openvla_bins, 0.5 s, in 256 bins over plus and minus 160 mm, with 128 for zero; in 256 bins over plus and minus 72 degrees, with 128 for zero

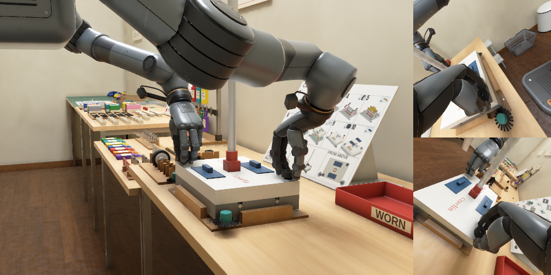R 174 68 891, 0 99 15, -40 -13 90, 32, tips 17 22 124, 26 71 125, 6 71 125, -13 40 60. L -59 46 1047, 0 99 17, -44 -15 89, 32, tips 16 -22 124, 26 -71 125, 6 -71 125, -13 -41 59. Base. Camera 1130, 0 -99 -16

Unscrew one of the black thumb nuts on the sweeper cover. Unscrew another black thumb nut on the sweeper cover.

128 128 129 128 230 144 66 128 133 128 127 123 128 128 124 128 128 128 131 129 127 129 127 231 144 67 129 123 128 128 132 128 128 132 128 128 128 132 128 128 128
